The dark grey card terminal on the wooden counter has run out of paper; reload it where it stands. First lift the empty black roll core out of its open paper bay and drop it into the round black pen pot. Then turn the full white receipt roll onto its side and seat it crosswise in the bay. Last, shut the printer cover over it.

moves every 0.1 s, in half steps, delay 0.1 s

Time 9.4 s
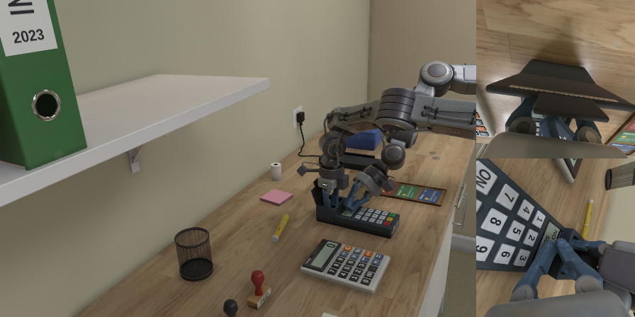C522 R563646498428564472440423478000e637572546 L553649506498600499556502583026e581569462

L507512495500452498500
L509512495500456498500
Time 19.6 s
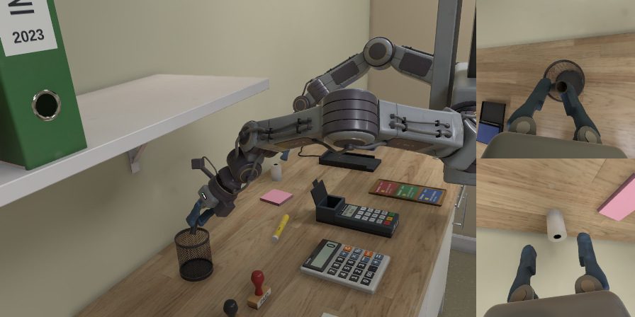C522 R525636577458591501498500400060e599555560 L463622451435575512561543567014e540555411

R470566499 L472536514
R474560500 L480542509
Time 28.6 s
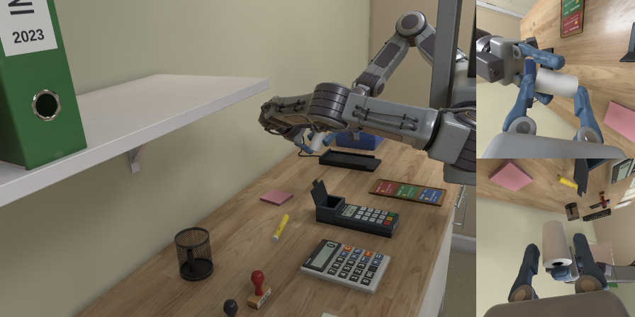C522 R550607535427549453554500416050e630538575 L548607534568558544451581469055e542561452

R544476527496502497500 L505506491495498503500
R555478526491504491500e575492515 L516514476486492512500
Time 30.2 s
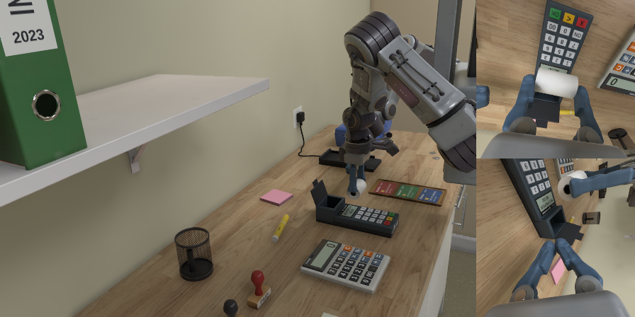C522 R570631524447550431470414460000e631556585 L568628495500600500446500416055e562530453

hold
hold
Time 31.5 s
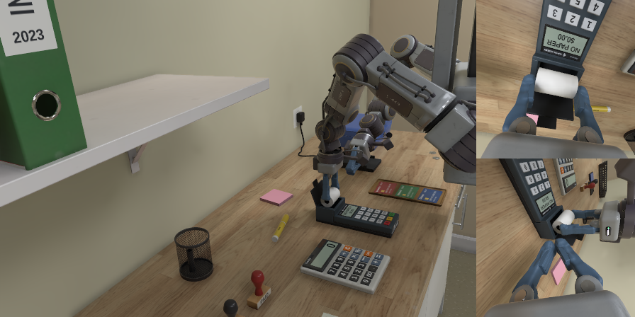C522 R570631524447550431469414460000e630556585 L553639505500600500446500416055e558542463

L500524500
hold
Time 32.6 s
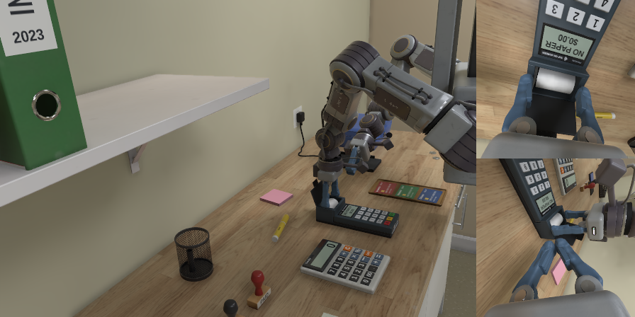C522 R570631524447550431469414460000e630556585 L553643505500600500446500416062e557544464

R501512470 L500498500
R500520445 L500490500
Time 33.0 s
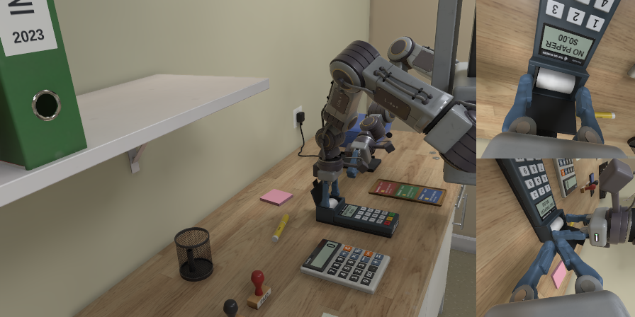C522 R570633518447550431469414460000e624559583 L553642505500600500446500416062e558543463

R496530417 L493438503500500500460
R489530424 L484424510500500500460
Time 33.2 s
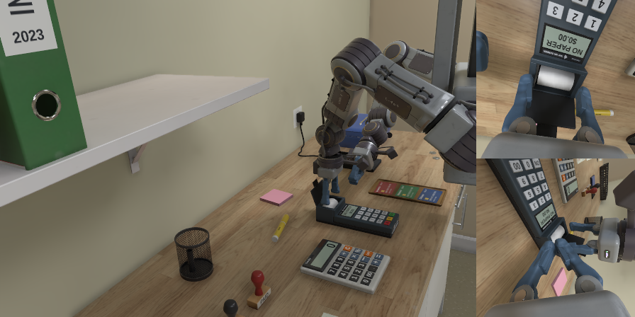C522 R570636509448550431469414460000e619562581 L552637506500600500446500416062e559540462

R480528434 L476420515500500500460
R476526448 L460432524
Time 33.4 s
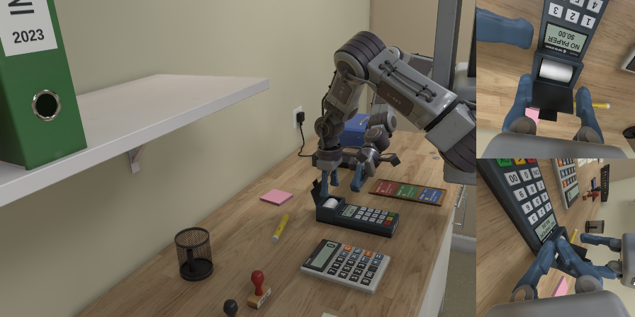C522 R568639503448550431469414460000e613566578 L551630507500600500446500416056e560536460

R477526462 L446452534500500500460
R483528477 L440480537500500500460
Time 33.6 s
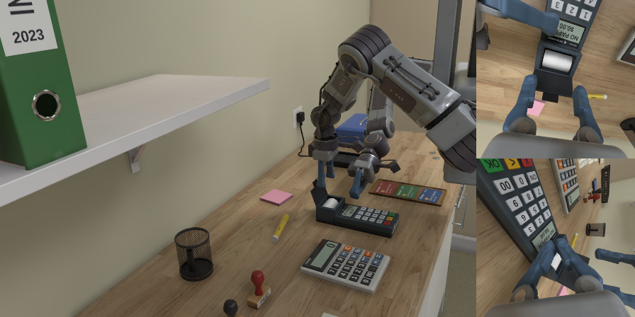C522 R567640500448550431469414460000e609568575 L548626508500600500446500416044e561535460

R490528486 L442504538500500500461
R495524493 L455524528
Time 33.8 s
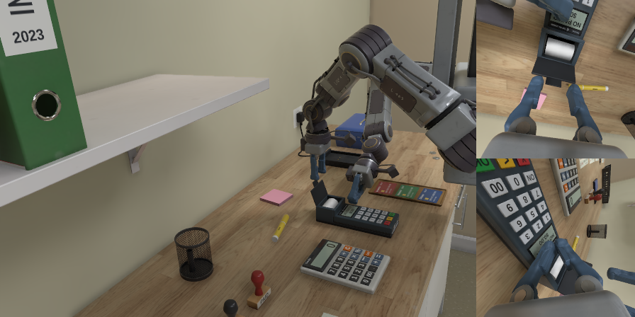C522 R565643498447550431469413460000e607571574 L542625513500600500446500416021e561538463

R499518496 L471538518
R500514500 L487540508
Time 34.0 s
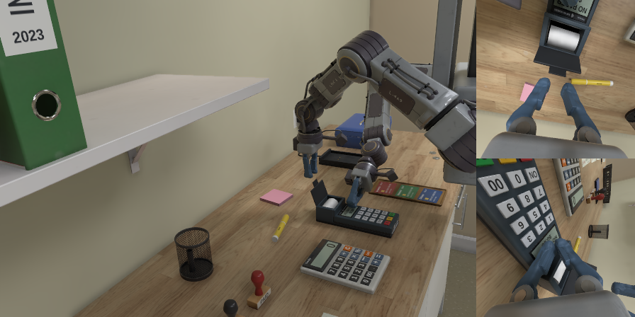C522 R565645498447550431469413460000e607572574 L539627514500600500446500416008e560541465

R500510500 L496532501
L500520500
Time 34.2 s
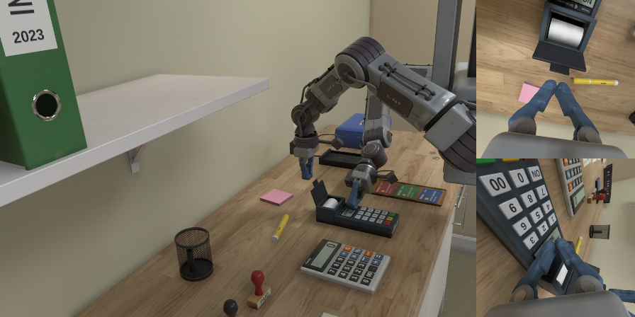C522 R565645498447550431470413461000e607573574 L538631515500600500446500416000e560543466

hold
hold
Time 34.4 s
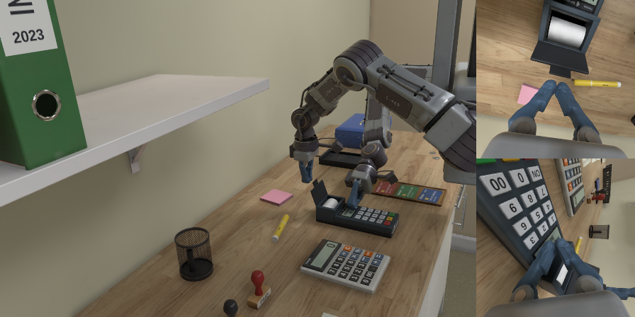C522 R565645498447550431470413461000e607573574 L538632515500600500446500416000e560544466

hold
hold
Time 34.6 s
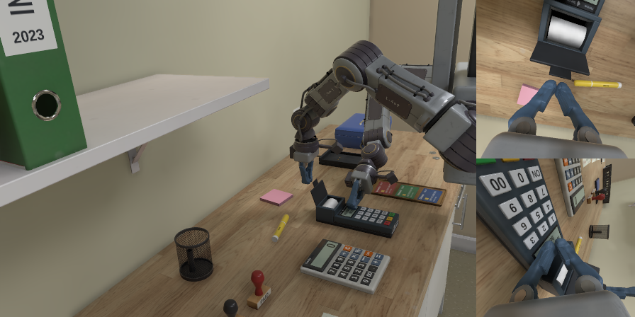C522 R565645498447550431470413461000e607573574 L538632515500600500446500416000e560544466

L509500495
L518500489
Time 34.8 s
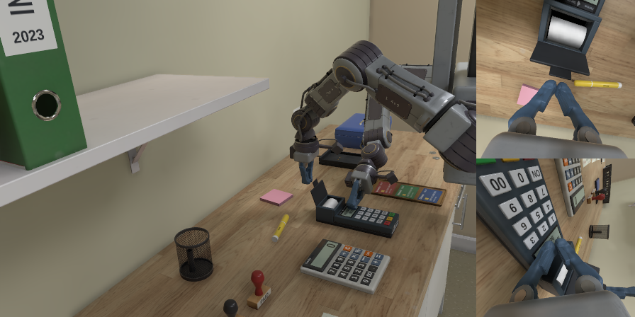C522 R565645498447550431470413461000e607573574 L539632514500600500446500416000e560544466

L529498480
L538496475
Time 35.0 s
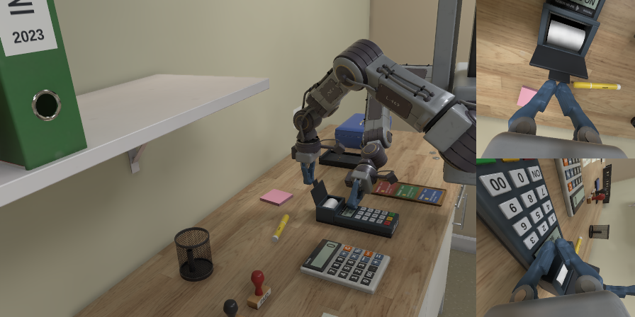C522 R565645498447550431470413461000e607573574 L540632513500600500446500416000e560542465

L545496472
L549498471
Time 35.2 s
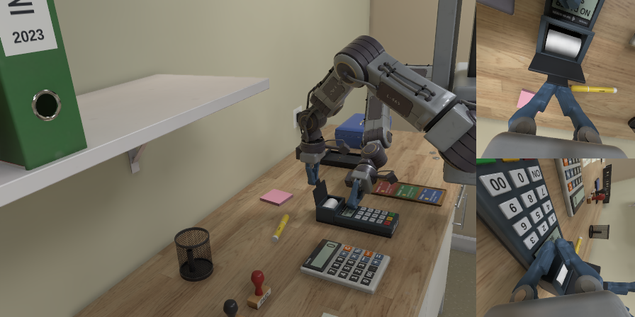C522 R565645498447550431470413461000e607573574 L545632510500600500446500416000e560540463

L549506471
L547512471
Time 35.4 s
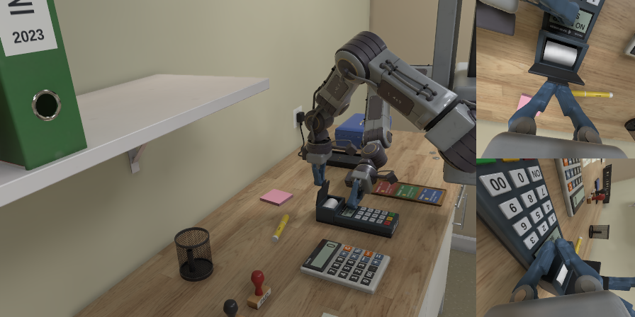C522 R565645498447550431470413461000e607573574 L549632508499600500446500416000e560538462

L543522472
L540526476
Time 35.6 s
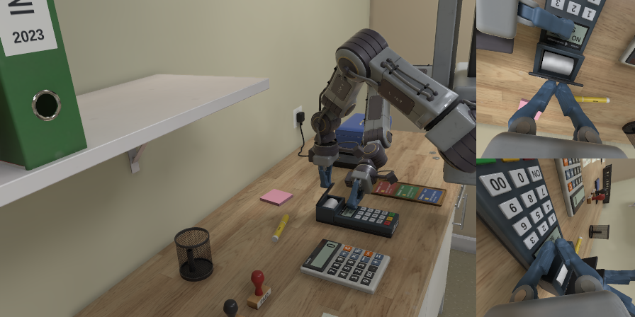C522 R565645498447550431470413461000e607573574 L552633506500600500446500416000e560538461

L534530479
L529530482
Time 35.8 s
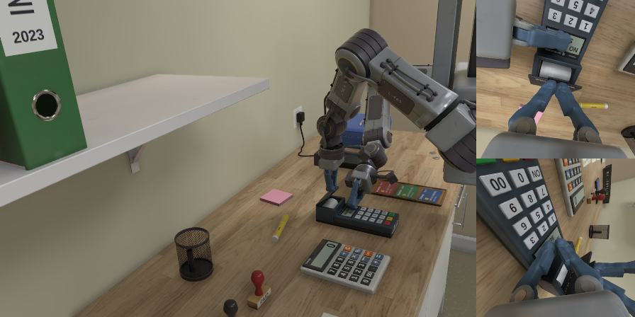C522 R565645498447550431470413461000e607573574 L555636504500600500446500416000e559538461

L522528485
L516524490
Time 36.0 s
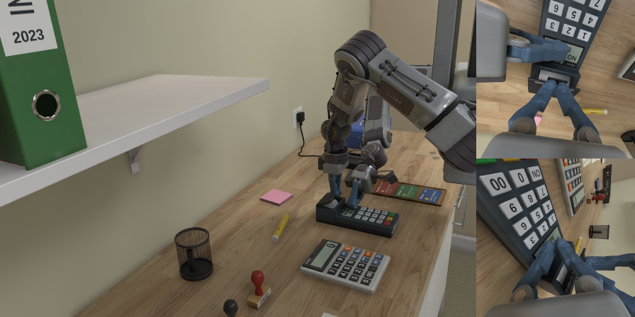C522 R565645498447550431470413461000e607573574 L557639503500600500446500416000e559539461

L511520492
L507520495
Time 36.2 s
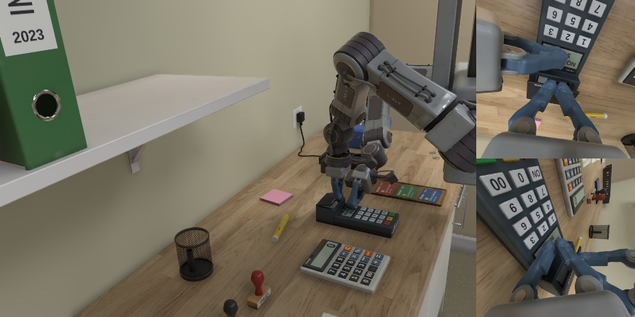C522 R565645498447550431470413461000e607573574 L558640502500600500446500416000e559540462

L505518497
L503518496
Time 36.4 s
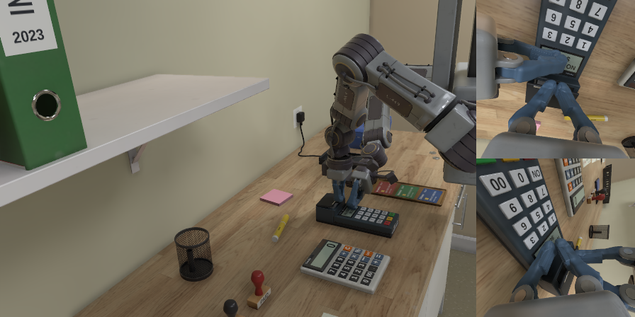C522 R565645498447550431470413461000e607573574 L558642502500600500446500416000e558541462

L503516496e492514501
L503518496
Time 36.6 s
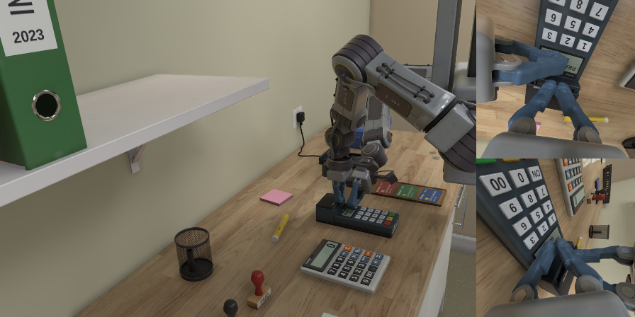C522 R565645498447550431470413461000e607573574 L558642502500600500446500416000e558541462

hold
hold
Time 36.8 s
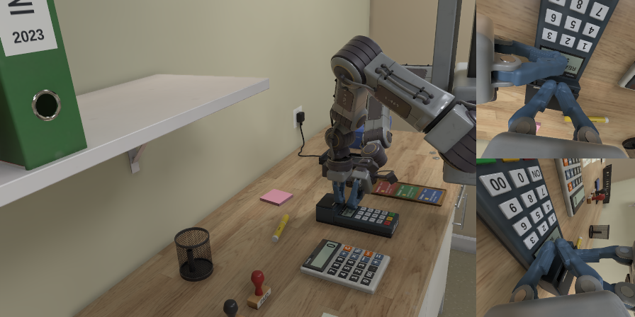C522 R565645498447550431470413461000e607573574 L558642502500600500446500416000e558541462

hold
L503520496
L505524495
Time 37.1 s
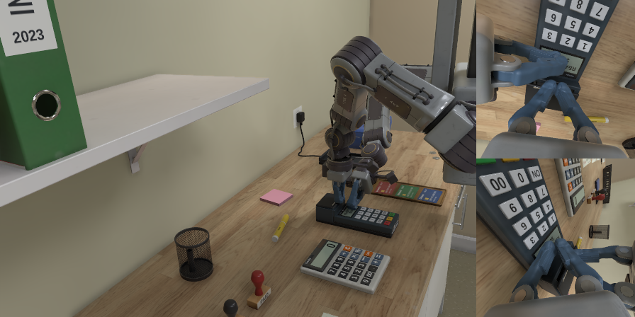C522 R565645498447550431470413461000e607573574 L558642502500600500446500416000e557541462

L505526495
hold
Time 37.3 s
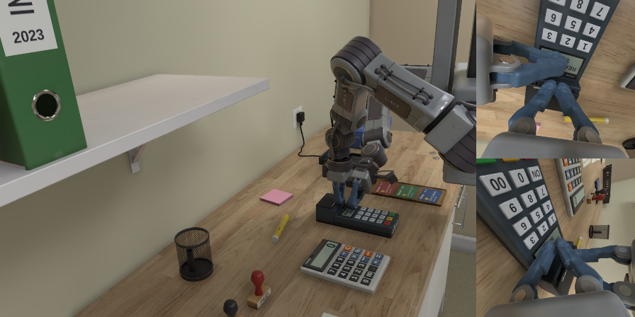C522 R565645498447550431470413461000e607573574 L558643502499600501446500416000e557541462

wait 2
R502502502 L503512496
R503494505 L503502496
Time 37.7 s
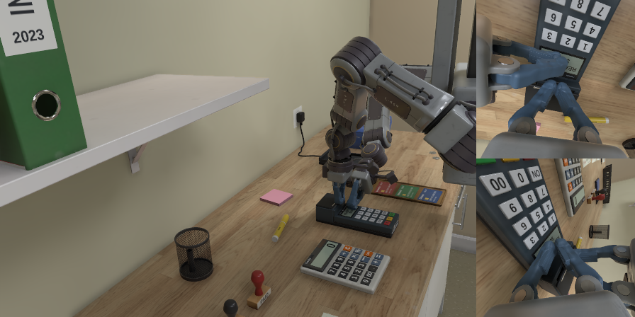C522 R565645498447550431470413461000e607573574 L558643502499600501446500416000e557542462

R507480509 L500482500
R510466514 L498460502498500500540
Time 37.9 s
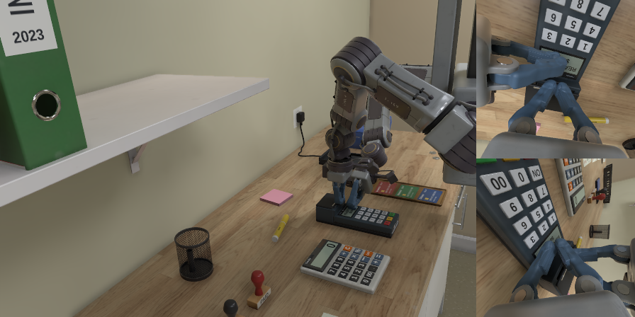C522 R565645498447550431469413460000e607572574 L558642501500600500446500416000e558541462

R513456520 L493438505500500500540
R516454531 L491428507500500500540
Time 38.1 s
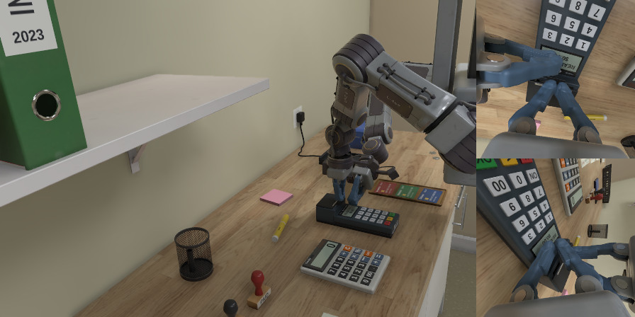C522 R566641500447550431469413460000e609568576 L558637502500600500446500416000e559538460

R520454543 L491424505500500500540
R520454556500500500540 L493422505500500500540
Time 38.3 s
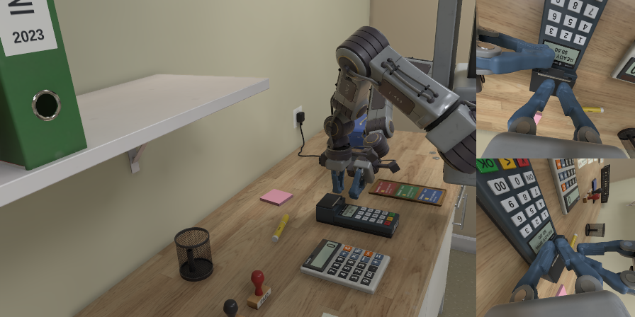C522 R568637503447550431469414460000e613564578 L557631502500600500446500416012e560535457

R516456569500500500540 L493422505500500500540
R510460580500500500540 L493426505498500500540
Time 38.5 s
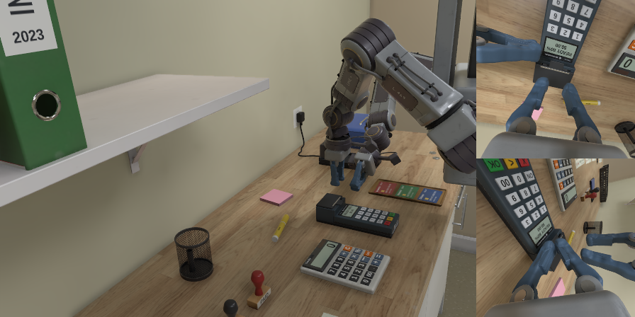C522 R570632510447550432469414460002e619560580 L557623503500600501446500416034e562531455

R505464588500500500540 L495440505498500500540
R503466589500500500540 L495458503500500498533
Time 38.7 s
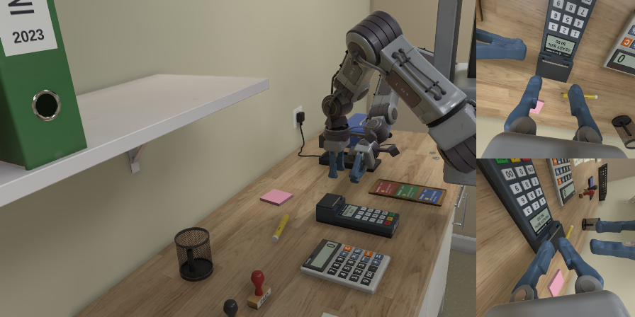C522 R570629518447550432470414460017e626556583 L556617503500600500446500416052e564528453

R501474575500500500540 L498476502
R500480555500500500540
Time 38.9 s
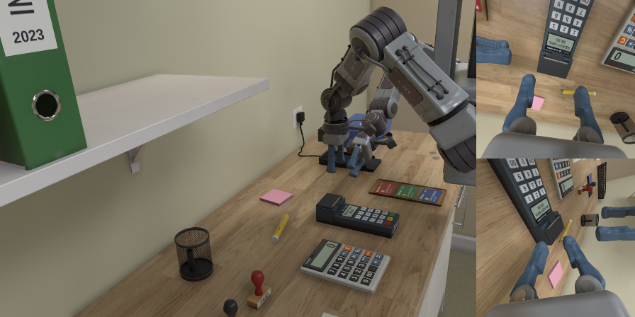C522 R571627523447550432470414460031e632554584 L556616503500600501446501416066e564527452

R499490532500500500540
R500496514500500500532
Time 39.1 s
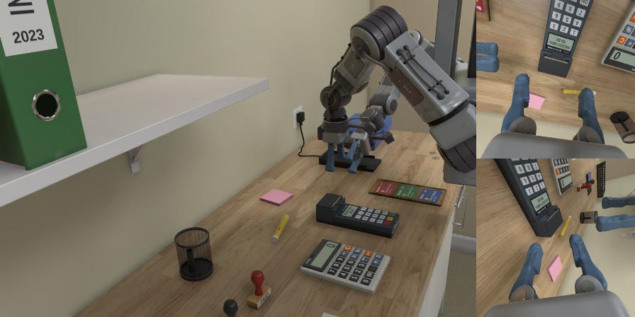C522 R571626526447550432469414460049e635553584 L556615503500600501446501416072e565527452

hold
hold
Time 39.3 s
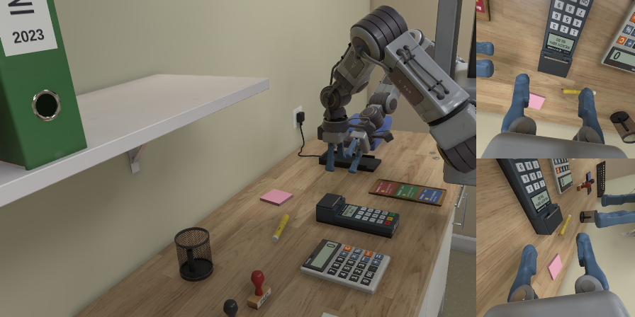C522 R571626527447550431470413460071e635553585 L556615503500600500446501416072e565527452

hold
hold
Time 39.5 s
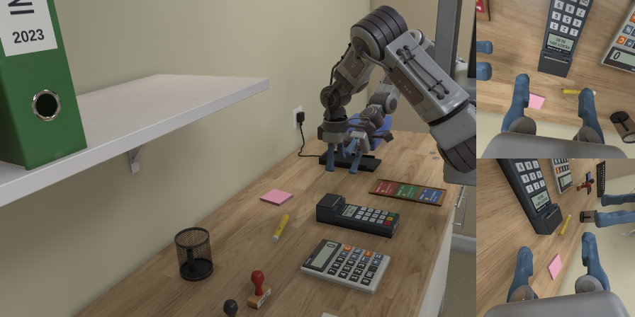C522 R571626527447550432470413460072e635553585 L556615503500600500446501416072e565527452

hold
hold
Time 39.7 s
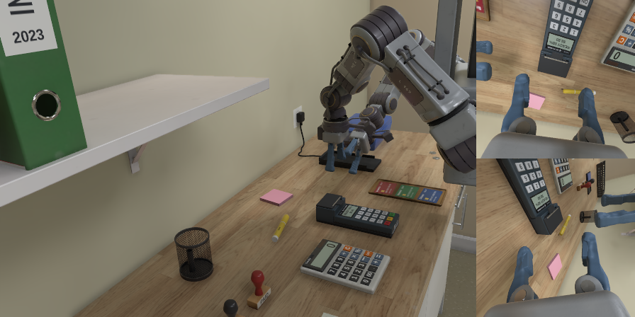C522 R571626527447550432470413460072e635553585 L556615503500600500446501416072e565527452

hold
hold
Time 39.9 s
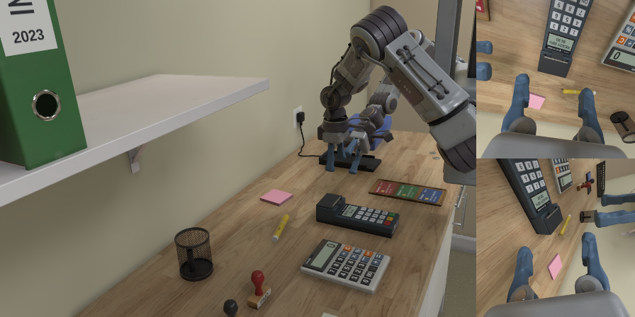C522 R571626527447550432470413460072e635553585 L556615503500600500446501416072e565527452

hold
hold
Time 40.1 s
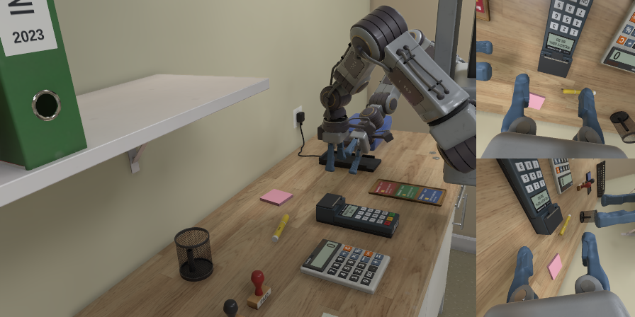C522 R571626527447550432470413460072e635553585 L556615503500600500446501416072e565527452

done
